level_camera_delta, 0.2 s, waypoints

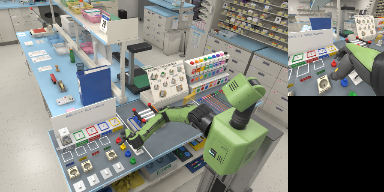R -96 1030 935, -54 82 18, 17 -11 98, 54, tips 15 12 124, 24 81 125, 6 81 125, -10 41 66. Base. Camera 1209, 3 58 81, 100 -5 0

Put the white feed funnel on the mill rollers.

R501499501500500500501t500500500i500500500m500500500r500500499 B459500500
